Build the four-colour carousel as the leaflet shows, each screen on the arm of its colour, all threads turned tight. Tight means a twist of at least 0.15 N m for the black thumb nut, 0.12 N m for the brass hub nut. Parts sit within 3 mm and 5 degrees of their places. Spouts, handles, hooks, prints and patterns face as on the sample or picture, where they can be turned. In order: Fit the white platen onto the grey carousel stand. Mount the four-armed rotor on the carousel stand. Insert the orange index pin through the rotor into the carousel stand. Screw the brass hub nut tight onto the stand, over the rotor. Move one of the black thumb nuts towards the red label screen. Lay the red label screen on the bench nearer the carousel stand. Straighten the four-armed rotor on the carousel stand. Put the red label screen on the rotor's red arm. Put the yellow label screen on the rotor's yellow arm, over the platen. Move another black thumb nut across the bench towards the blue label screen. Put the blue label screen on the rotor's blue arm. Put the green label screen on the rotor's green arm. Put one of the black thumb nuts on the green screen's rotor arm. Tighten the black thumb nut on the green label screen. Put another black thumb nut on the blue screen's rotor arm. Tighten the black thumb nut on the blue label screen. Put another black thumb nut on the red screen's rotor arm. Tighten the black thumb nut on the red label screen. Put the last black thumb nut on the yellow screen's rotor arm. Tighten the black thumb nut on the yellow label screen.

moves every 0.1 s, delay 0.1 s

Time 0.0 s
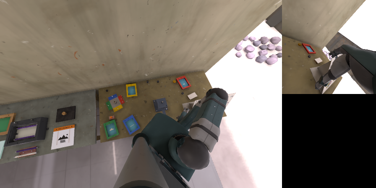C568 R593721289527588538559453566096t515488623i521606624m504606625e605625296

hold
R497498504500498500500
R492494512500494500500
R485489521500490500500
R479485529500487500500
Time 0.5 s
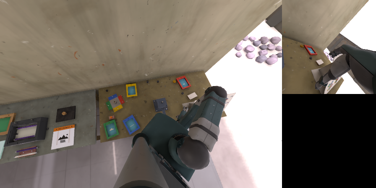C568 R591719292525588539555453569096t515488623i521606624m504606625e603623299

R475483535500485500500
R473482538500484500500
R472481540500485500500
R472480540500486500500
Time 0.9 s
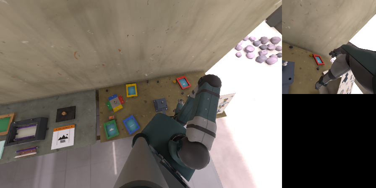C568 R580712307516589544539454580096t515488623i521606624m504606625e588610308

R471480540500487500500
R471480540501488501500
R471480540501489501500
R471480540500489500500
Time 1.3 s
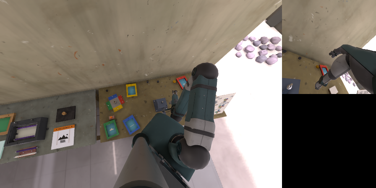C568 R568703325507588546523453585096t515488623i521606624m504606625e572592312

R473481537500490500500
R476484532500492500500
R482488525500494500500
R487491517500496500500
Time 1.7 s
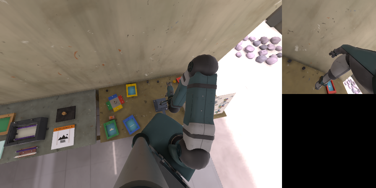C568 R557696340502588547511454588096t515488623i521606624m504606625e560577309

R493494510
R497498504
hold
hold
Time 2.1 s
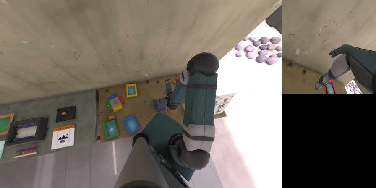C568 R554694344500589546509454588096t515488623i521606624m504606625e557573308

hold
B497500496
B489500485
B478501469
B467501454
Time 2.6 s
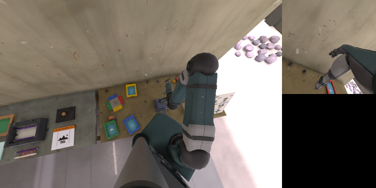C568 R554695343500589546509454588096t515488623i521606624m504606625e556574307

R500498497 B458502443
R500499498 B452503434
B448503428
B447504428
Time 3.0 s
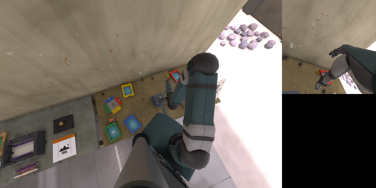C568 R555694343500589547509454588096t515488623i521606624m504606625e557574308

B449504429
B453503436
B459502446
B468502457
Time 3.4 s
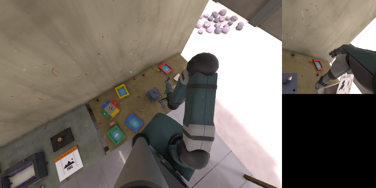C568 R555694344500588547509454588096t515488623i521606624m504606625e557574308

B478501469
B489501486
R500500502 B502501496
B515501496
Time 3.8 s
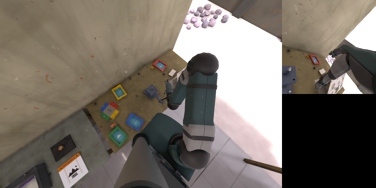C568 R555694344500588547509453588096t515488623i521606624m504606625e557574309

R501501502 B527500491
B538500485
B549500482
B557499480
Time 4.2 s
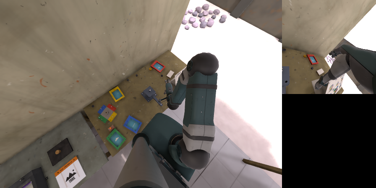C568 R555694344500588547509453588096t515488623i521606624m504606625e557574308

B561499478
B564499479
B565499479
B562499480
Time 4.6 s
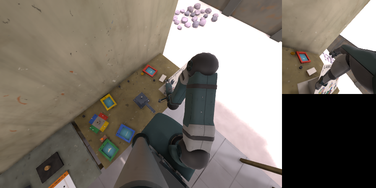C568 R554694343500589547509454588096t515488623i521606624m504606625e557574308

B556499482
B548499484
B539499487
B527499491
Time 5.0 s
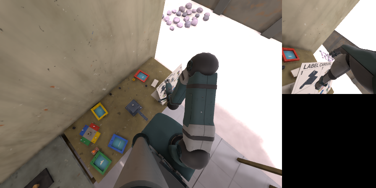C568 R554694343500589546509454588096t515488623i521606624m504606625e556574307

B515499496
hold
hold
hold
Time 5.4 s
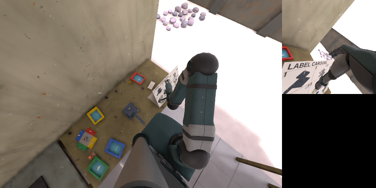C568 R554694343500589546509454588096t515488623i521606624m504606625e556574307

hold
hold
hold
hold
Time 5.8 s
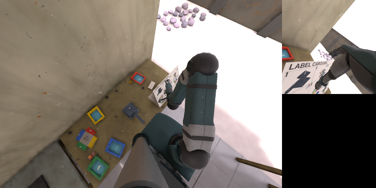C568 R554694343500589547509454588096t515488623i521606624m504606625e556574308

B500500500
B501500503
B502500509
B503500517
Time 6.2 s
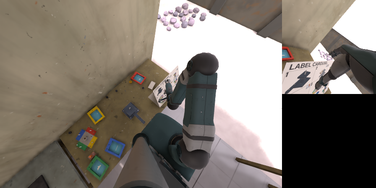C568 R554694344500588547509454588096t515488623i521606624m504606625e557574308

B504500525
R499500500500500500500 B506500531
B507500538
B508500544
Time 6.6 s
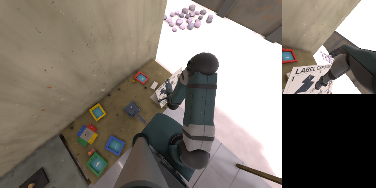C568 R554694344500588547509454588096t515488623i521606624m504606625e557574308

B510500550
B511501555
R500500500 B512501561
B512501565
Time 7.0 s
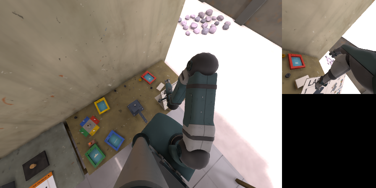C568 R554694344500588547509454588096t515488623i521606624m504606625e556574308

B513501569
B514501573
R499500500 B515501577
B516501580
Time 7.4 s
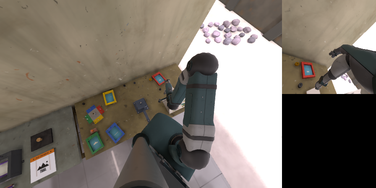C568 R554694344500588547509454588096t515488623i521606624m504606625e556574308

B516501582
B516501585
B516501586
B517502587
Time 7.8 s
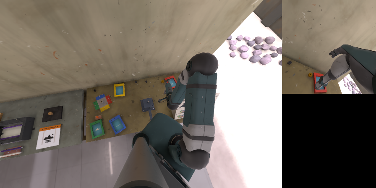C568 R554694344500589547509454588096t515488623i521606624m504606625e556574308

R500500500500500500500 B517502587
B516502585
B516502583
B516502582
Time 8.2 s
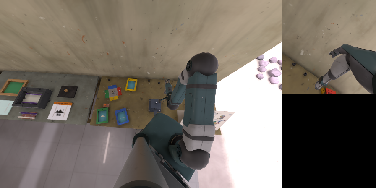C568 R554694344500589546509454588096t515488623i521606624m504606625e556574308

B515501579
B515501576
B514501574
B513501570
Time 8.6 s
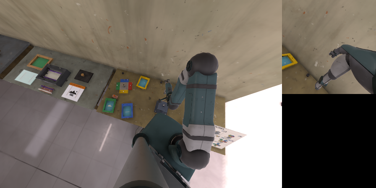C568 R554694344500589546509454588096t515488623i521606624m504606625e556574308

B512501565
B512501560
B511501555
B510501550
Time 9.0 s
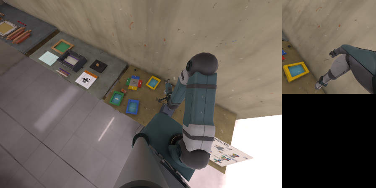C568 R554694344500589547509454588096t515488623i521606624m504606625e556574308

B508501544
R500499499 B507501537
R501499499 B506501531
B505501524
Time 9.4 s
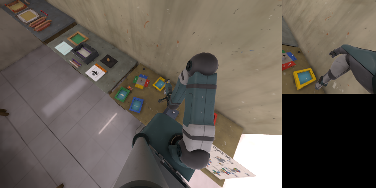C568 R554694343500589546509454588096t515488623i521606624m504606625e556574308

B503501517
R501500500 B502501511
hold
hold
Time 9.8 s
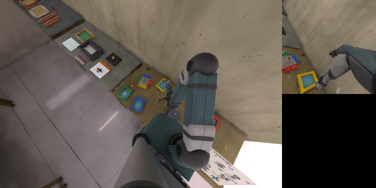C568 R554694343500589546509454588096t515488623i521606624m504606625e557573308

R500500500500500500500 B500500500
R500500500t500499499i500502499
Rt500492497i500509496m500505498
Rt498485492i500520489m500514492
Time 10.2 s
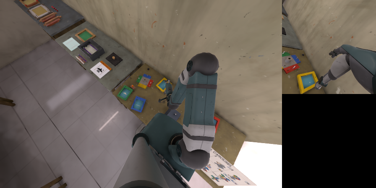C568 R554694344500589547509454588096t515488623i521606624m504606625e557574308

Rt499480487i500522484m500520486
Rt500483487i500517487m500515489
Rt500490491i500510490m500512490
Rt501495495i500504495
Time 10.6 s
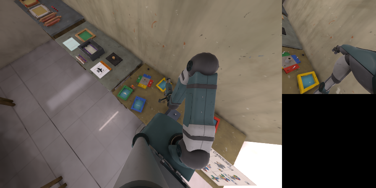C568 R554694344500589547509454588096t514467611i521627610m504625613e557574308

Rt501498497
Rt501500499i500498501m500499500
R503500497498500498500t500508507i500488510m500488510
R508501492496500496500t500512510
